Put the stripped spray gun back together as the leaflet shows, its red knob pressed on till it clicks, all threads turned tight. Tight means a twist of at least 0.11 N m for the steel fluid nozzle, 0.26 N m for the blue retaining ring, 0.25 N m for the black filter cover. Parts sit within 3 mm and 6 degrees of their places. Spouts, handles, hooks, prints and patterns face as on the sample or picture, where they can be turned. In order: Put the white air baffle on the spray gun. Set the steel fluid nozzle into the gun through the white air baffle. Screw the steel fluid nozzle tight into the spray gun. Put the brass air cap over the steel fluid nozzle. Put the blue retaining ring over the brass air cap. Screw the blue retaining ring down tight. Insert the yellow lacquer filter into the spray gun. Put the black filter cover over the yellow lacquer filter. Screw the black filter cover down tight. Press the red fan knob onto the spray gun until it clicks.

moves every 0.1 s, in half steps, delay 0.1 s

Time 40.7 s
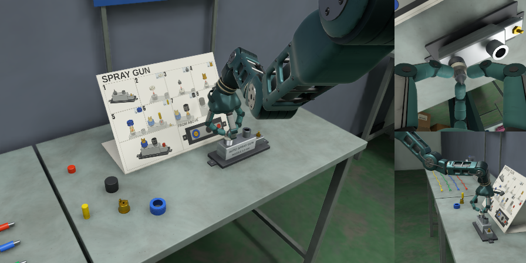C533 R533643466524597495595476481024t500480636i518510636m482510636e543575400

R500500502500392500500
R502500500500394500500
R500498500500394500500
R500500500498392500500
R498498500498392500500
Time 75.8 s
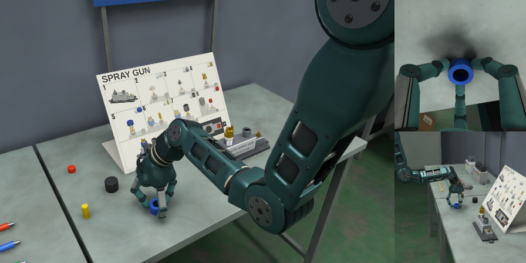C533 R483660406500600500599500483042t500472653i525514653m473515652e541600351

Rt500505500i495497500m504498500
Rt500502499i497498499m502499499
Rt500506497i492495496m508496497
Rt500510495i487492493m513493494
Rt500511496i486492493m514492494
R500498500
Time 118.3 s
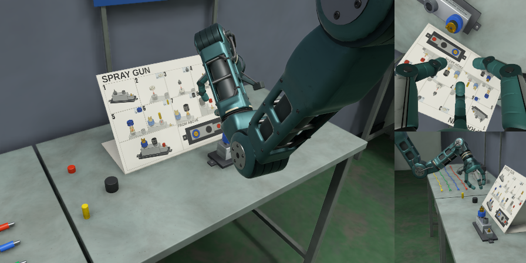C533 R518609456488592537419513442049t500466652i528516652m471517653e535592375

R413490437506474499500
R411500435500470500500
R411508435500468498500
R412516435500466498500
R412520435500466498500
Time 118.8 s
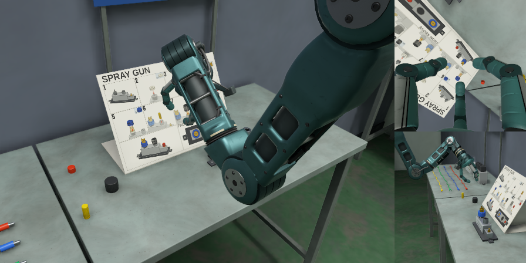C533 R495608439480590538437517425049t500466652i528516652m471517653e531595363

R412526435500466500500
R413530437500466500500
R415534438502468500500
R415536438502468500500
R415540438500470498500
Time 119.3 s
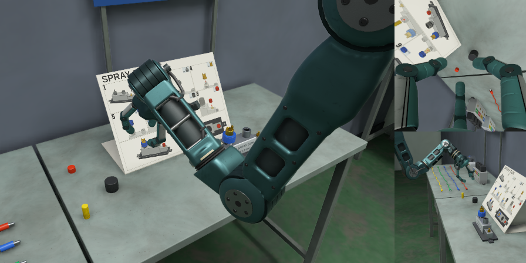C533 R472615422471590532462519409049t500466652i528516652m471517653e530597354

R418542442495472495500
R423542447489476488500
R428542452484480481500
R436542458480484476500
R443544463480486474500
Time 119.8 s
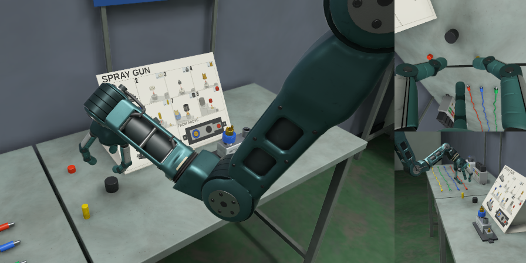C533 R452627407475595517485514402049t500466652i528516652m471517653e522595353

R445548465482488471500
R450554466482490473500
R459560472485494479500
R471564480490496484500
R485552489
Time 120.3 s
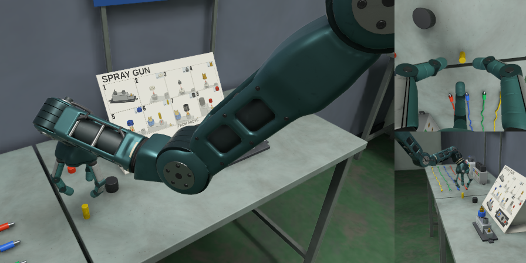C533 R439641398498600501495501400049t500466652i528516652m471517653e503584357

R497536497
R502518500
R502506500500500500500
hold
hold
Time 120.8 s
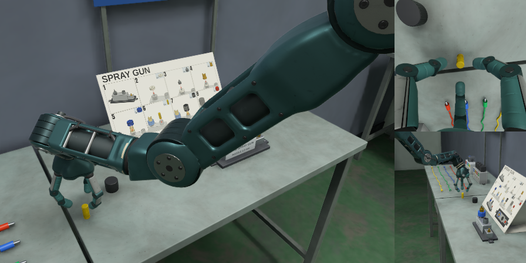C533 R438648397500600500496500400049t500466652i528516652m471517653e499581357

Rt500502500i498499500m503498499
R500504500t500504500i496498500m505497499
R500510500t500504500
R500516500t500504500i496498500m504498500
R500522500t500504500i496498500m504498500
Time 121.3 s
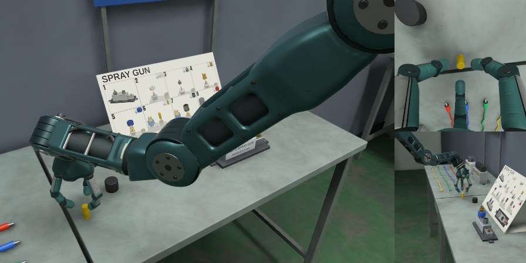C533 R438649397500600500496500400041t500470652i525514652m476514652e499581357

R500526500t500504500i496498500m504498500
R500522500t500504500i496498500m504498500
R500516500t500504500i496498500m504498500
Rt500504500i496498500m504498500
Rt500504500i496498500m504498500
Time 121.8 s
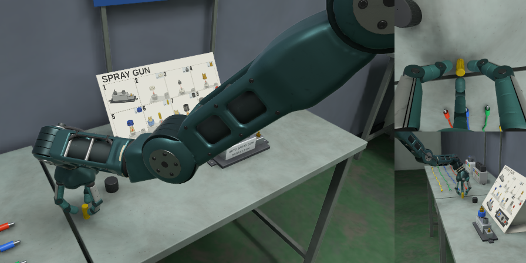C533 R438654397500600500496500400028t500477652i519511652m481511652e498580358

Rt500504500i496498500m504498500
Rt500504500i496498500m504498500
Rt500504500i496498500m504498500
Rt500504500i496498500m504498500
Rt500504500i496498500m504498500
